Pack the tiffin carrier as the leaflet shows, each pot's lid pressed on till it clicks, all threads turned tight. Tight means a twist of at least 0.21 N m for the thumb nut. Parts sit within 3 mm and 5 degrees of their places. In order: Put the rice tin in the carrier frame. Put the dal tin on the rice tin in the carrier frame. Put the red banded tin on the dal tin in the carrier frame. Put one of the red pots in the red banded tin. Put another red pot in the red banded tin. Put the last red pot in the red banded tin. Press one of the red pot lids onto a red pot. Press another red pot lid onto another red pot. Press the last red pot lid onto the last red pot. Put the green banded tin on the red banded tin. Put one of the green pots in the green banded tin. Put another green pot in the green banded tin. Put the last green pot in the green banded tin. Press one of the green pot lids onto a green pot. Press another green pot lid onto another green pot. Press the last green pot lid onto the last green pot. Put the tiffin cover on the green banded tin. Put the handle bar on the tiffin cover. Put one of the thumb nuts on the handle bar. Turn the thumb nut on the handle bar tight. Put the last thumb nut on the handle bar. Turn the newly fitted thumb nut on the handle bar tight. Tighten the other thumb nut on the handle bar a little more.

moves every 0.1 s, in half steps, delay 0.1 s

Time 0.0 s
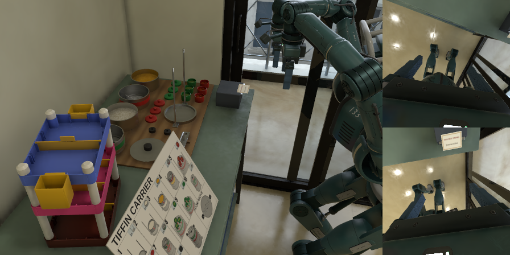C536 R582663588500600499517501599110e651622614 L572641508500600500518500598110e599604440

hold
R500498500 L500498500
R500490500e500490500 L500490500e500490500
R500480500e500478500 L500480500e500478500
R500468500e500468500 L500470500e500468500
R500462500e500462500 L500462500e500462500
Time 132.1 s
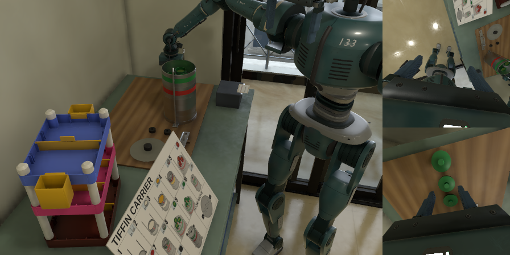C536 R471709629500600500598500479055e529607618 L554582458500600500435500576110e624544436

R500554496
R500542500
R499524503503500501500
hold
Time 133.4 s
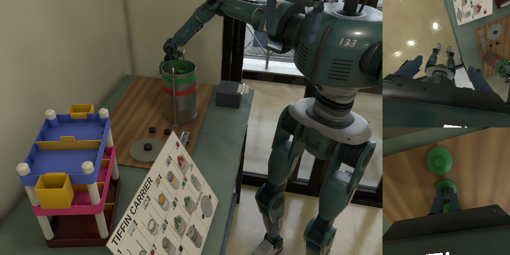C536 R471720628500600501598500480014e523612614 L554582458500600500435500576110e624544436

R498462496
R497432486497502499500e541470526
R494402471e555464532
R491384462e556462529
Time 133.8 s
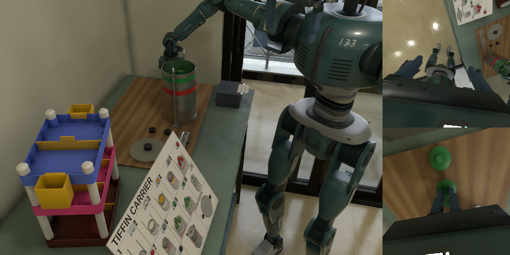C536 R471710626500600500598500479014e528609617 L554582458500600500435500576110e624545436

R489376458e547460521
R490376455e537468514
R491376453e532472510
R493378447e522482507
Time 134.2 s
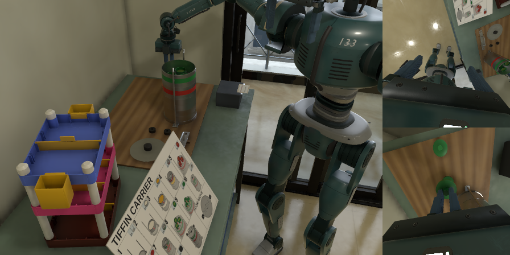C536 R469684618500600500598501480014e538601622 L554582458500600500435500576110e624544436

R498382440
R505394427
R517414416
R535444407497500499500
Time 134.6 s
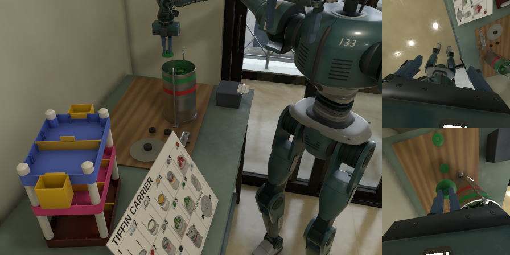C536 R469660605499600501598501480014e542597624 L554582458500600500435500576110e624545436

R555476403
R564500415e522494507
R555512437
R537514463
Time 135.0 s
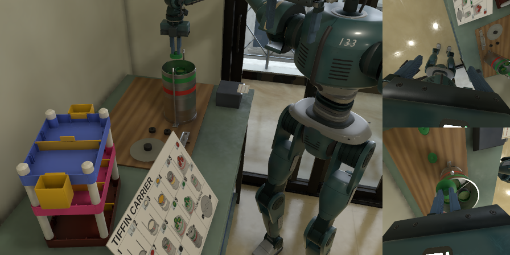C536 R481655587499600501598501480014e546594624 L554582458500600500435500576110e624544436

R517510484
R504504495
hold
hold
R496518493514500497500
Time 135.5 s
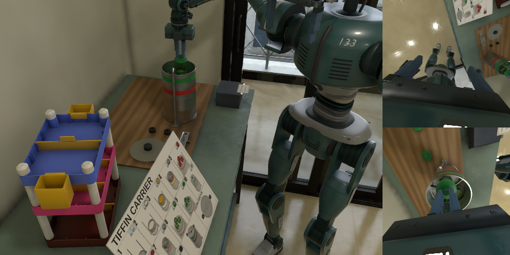C536 R484657584500600500598500480014e547594625 L554582458500600500435500576110e624544436

R495534487527500495500
R494540485532500492500
R496534493530500493500
R499524498520500496500
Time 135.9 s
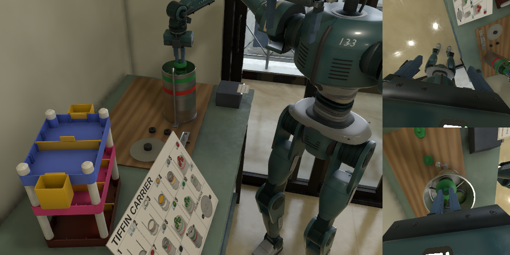C536 R483662582503599515598500479014e539595622 L554582458500600500435500576110e624544436

R502516499
R500508500
R501506502
R500504504
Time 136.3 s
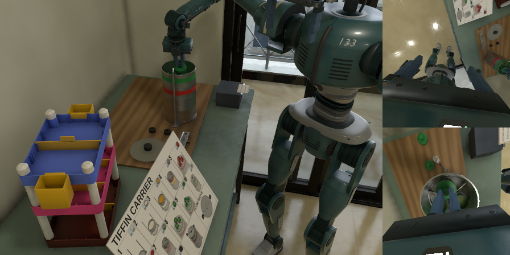C536 R483666582505597524598500479014e534597620 L554582458500600500435500576110e624544436

R502502508
R502502508494500501500
R503504505488500502500
R501504506480500506500
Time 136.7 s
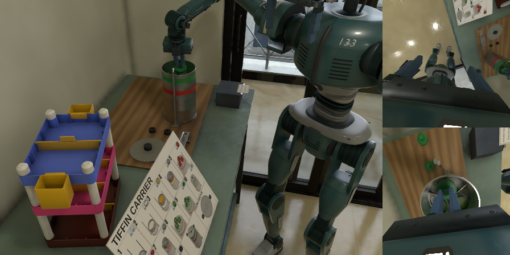C536 R483667583505597522598500479014e536596620 L554582458500600500435500576110e624544436

R501504506476500506500
R500504504476500506500
R501504502480500504500
R500502500486500503500
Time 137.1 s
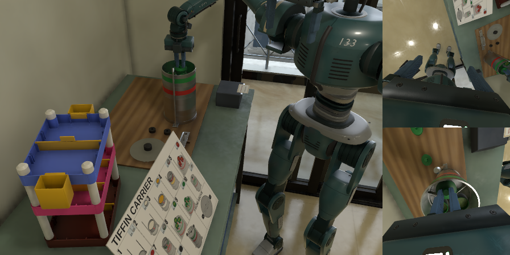C536 R484668584501600507598500479014e542593623 L554582458500600500435500576110e624544436

R500504500
R500512500498500501500
R500520500
R500526500
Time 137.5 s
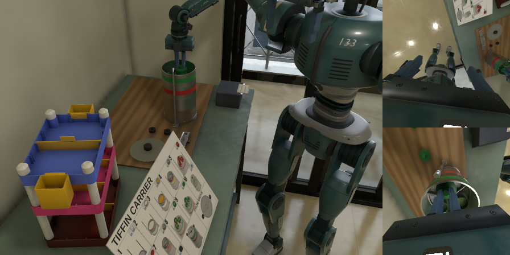C536 R484668584500600500598500479014e545593624 L555582458500600500435500576110e624544436

hold
R500514500
R500504500
R500502500
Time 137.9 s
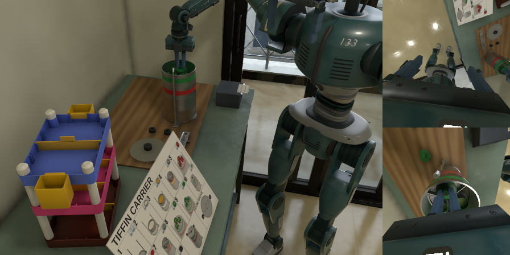C536 R484668584499600500598501479014e545593624 L555582458500600500435500576110e624544436

hold
hold
R500502500500500500514
hold
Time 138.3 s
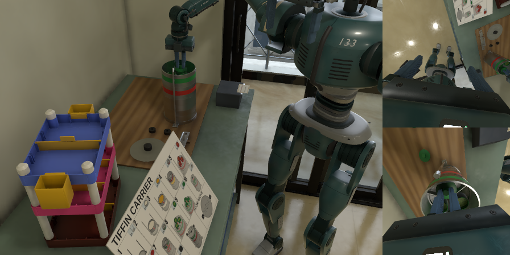C536 R484668584500600500598500479014e545593624 L555582458500600500435500576110e624544436

hold
hold
R500486500e504506503
R498464501500502500500
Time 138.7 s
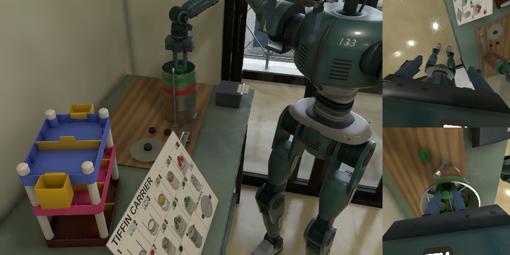C536 R484669584500600500598500479028e545593624 L554582458500600500435500576110e624544436

R481450515500506500500
R456450537502512499500
R439466557504518498500
R435490570504520498500
